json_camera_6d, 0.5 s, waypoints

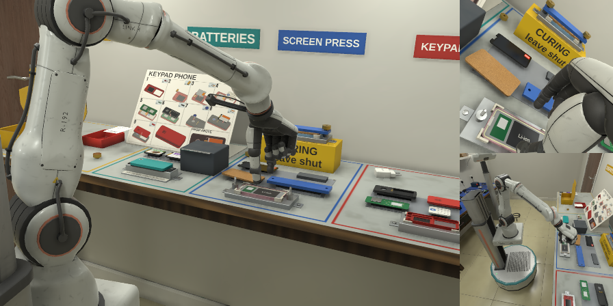R 91 49 1196, 0 95 30, 49 -26 83, 40, tips 21 24 177, 22 109 178, 9 62 105, -14 57 94, -30 55 84. Base. Camera 463, 2 -96 -29
{"arm": {"position": [0.091, 0.049, 1.196], "rotation": [-0.872, -0.150, 0.465, 0.489, -0.259, 0.833], "gripper": 0.040, "thumb": [0.021, 0.024, 0.177], "index": [0.022, 0.109, 0.178], "middle": [0.009, 0.062, 0.105], "ring": [-0.014, 0.057, 0.094], "little": [-0.030, 0.055, 0.084]}, "base": [0.000, 0.000, 0.000]}

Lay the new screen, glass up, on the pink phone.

{"arm": {"position": [0.091, 0.050, 1.196], "rotation": [-0.871, -0.153, 0.466, 0.491, -0.259, 0.832], "gripper": 0.063, "thumb": [0.022, 0.005, 0.179], "index": [0.021, 0.130, 0.180], "middle": [0.009, 0.062, 0.105], "ring": [-0.014, 0.057, 0.094], "little": [-0.030, 0.056, 0.084]}, "base": [0.000, 0.000, 0.000]}
